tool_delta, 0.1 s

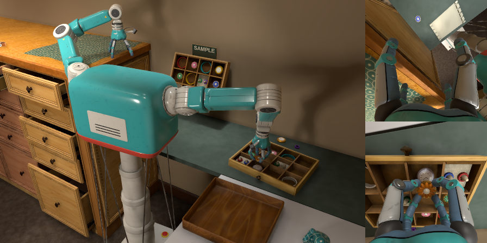R 350 945 1277, -1 100 0, -8 0 100, 34, tips 0 -23 123, 24 0 123, 0 24 123, -23 0 123. L -347 559 1733, 0 100 0, 89 0 -45, 126, tips 0 73 123, 73 0 123, 0 -73 123, -73 0 123. Base. Camera 1021, -1 50 87, 100 2 0

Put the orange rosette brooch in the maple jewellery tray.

R469462502500500500485t500510496i485500494m500485494r514500494 L500500500 B500500500
